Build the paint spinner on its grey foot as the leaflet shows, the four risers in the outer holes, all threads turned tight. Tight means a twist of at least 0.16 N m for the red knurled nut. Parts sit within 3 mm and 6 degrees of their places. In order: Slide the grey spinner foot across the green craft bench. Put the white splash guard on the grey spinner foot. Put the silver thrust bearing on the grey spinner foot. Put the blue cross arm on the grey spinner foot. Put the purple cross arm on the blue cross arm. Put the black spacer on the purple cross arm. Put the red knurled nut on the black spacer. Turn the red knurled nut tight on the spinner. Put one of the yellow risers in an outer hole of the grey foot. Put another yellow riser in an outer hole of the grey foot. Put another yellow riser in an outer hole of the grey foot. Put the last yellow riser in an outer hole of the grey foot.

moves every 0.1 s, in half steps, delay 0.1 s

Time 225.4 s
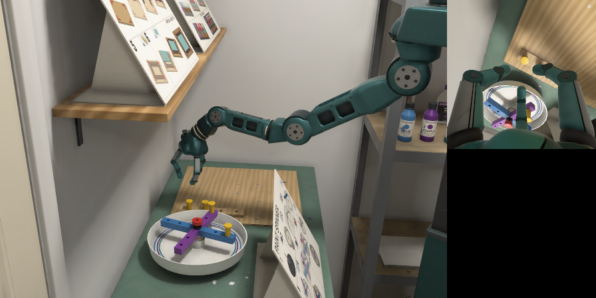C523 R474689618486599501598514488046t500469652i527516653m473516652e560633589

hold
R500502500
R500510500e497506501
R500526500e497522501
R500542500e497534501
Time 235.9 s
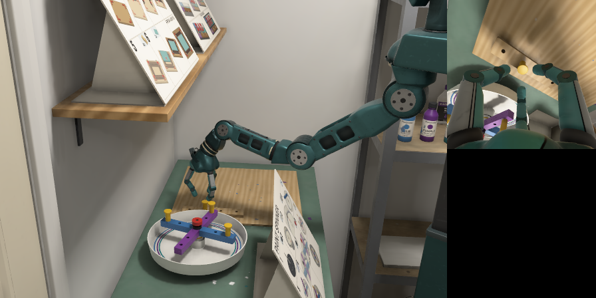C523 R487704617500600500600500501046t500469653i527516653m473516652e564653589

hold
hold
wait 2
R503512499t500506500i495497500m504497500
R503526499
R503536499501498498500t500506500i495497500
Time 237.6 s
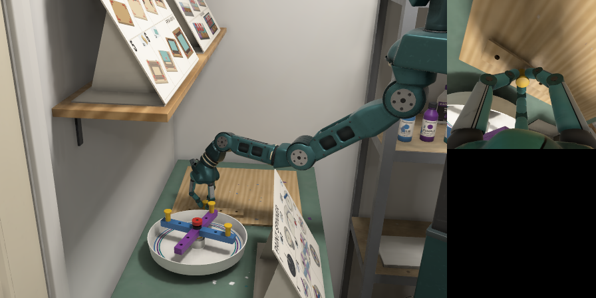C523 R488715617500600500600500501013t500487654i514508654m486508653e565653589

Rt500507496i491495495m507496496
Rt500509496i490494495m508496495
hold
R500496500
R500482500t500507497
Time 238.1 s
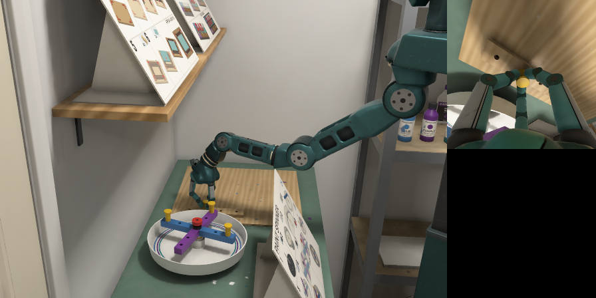C523 R488715617500600500600500501011t500488653i513507653m487507653e565653589

R501460498
R499434491500496500500
R496416478500490500500
R491412453500480500500
R490420432500470500500t500509496i489493494m509495495
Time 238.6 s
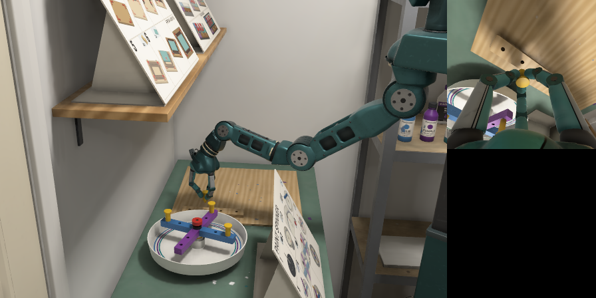C523 R488702615500600500600500504011t500488653i513507653m487507653e564653588

R487432414500464500500i488493493m510494494
R486444404501460498500t500510495i487492493m511494494
R485456399501456498500
R484462397498454499500
R485468393498454499500i488492493
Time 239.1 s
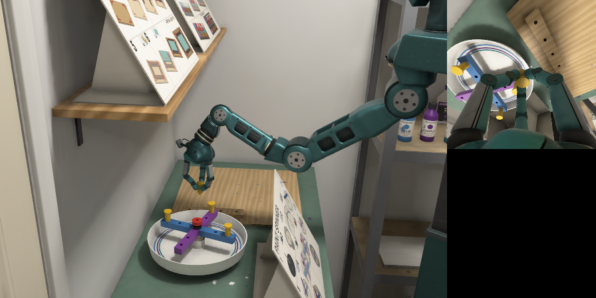C523 R484684590500600501591500541010t500488653i513507653m487507652e558650578

R485476393499452497500t500508496i489493494m510495495
R484482390500452500500t500507497i491494495m508496496
R484488390500452500500
R486496391498452499500
R486504391498452499500
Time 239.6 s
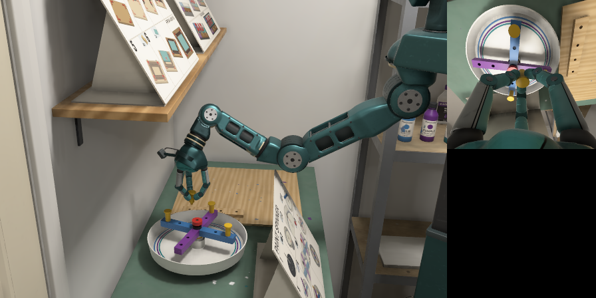C523 R480679564500600501569499573011t500488653i513507653m487507652e553645569

R484516395498454499500
R486528404500458500500
R490540430500470500500
R494542458499482502500t500509496i489493494m510495495
R497530482497492501500t500510495i488492493m511494494
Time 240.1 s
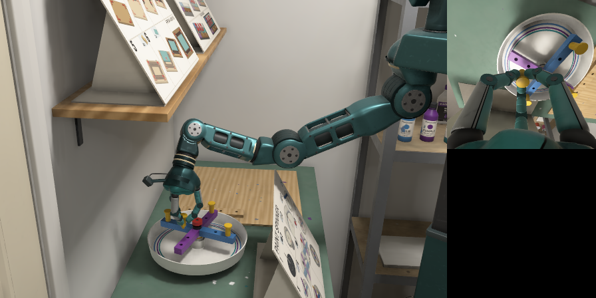C523 R476686538500600502535498594011t500488653i513507653m487507652e547636556

R499514496t500508496i489493494m510495495
Rt500507497i491494496m508496496
hold
Ri491494495
Ri491494495m508496496
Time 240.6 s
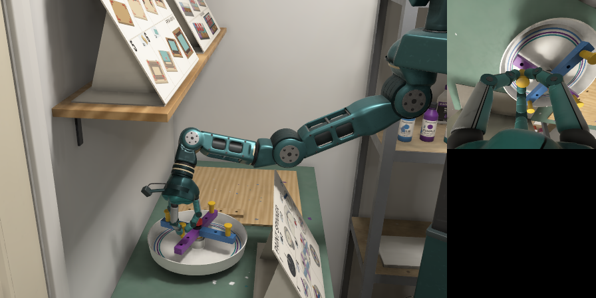C523 R475689537500600500533500594011t500488653i513507653m487507652e547636556

hold
hold
hold
hold
R502502501
hold
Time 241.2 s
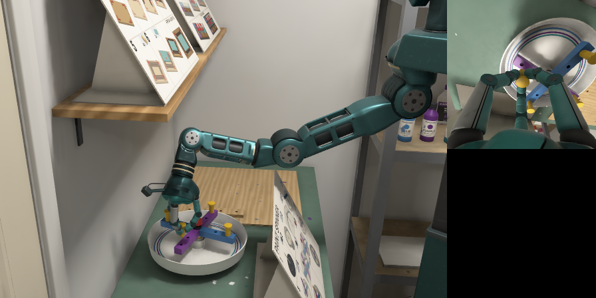C523 R476689537500600500533500594011t500488653i513507653m487507652e547636556

hold
hold
R498512499504500499500
R497524497506500500500
R497526497506500500500
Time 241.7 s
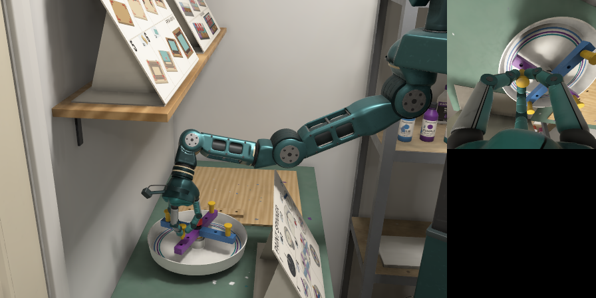C523 R475691537500600502533498594011t500488653i513507653m487507652e547636556

R499522497
R498518499
R500516500
R500510500
R500508500
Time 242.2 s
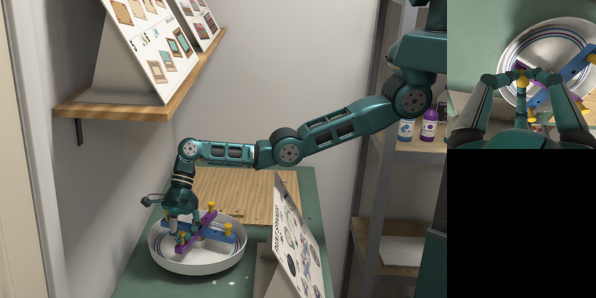C523 R475696536500600504533496594011t500488653i513507653m487507652e547635555

hold
hold
hold
Rt500504498i495497498m504498498
Rt500501500i499500500m501500500
Rt500499500i501500500m499500500
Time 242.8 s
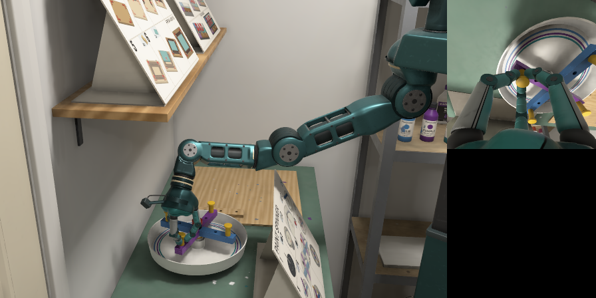C523 R475697536500600504533496594011t500488653i513507653m487508652e547635555

Rt500498500i501501500m499501500
Rt500498499i502501499m498501499
Rt500497500i502501500m498501500
Rt500491500i507504499m493504500
Ri506503499
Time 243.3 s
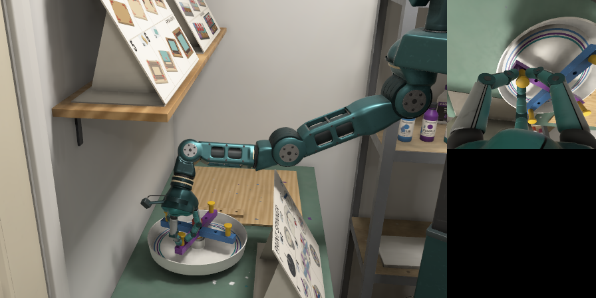C523 R475697536500600504533496594016t500485653i515509653m485509652e547635555

Rt500494499i504502499m496502500
hold
R500500500
hold
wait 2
R502486501
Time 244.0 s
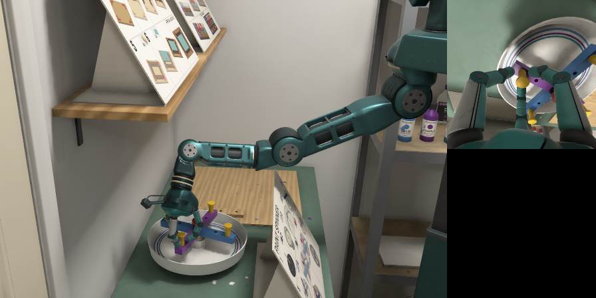C523 R475697536500600504533496594030t500477652i520512652m479512652e547635555

R504470501
R510452501
R516438503
R528430504
R539428508
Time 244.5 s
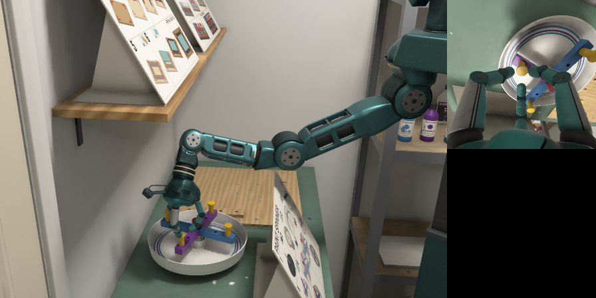C523 R477688537500600504533496594030t500477652i520512652m479512652e548638555

R550432509
R552438508
R550454507
R542470507
R525488506
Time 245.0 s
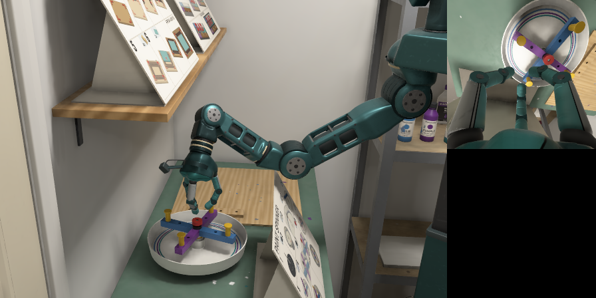C523 R489671538499600504533496594030t500477652i520512652m479512652e552645556

R510498503
R502502501
hold
hold
hold
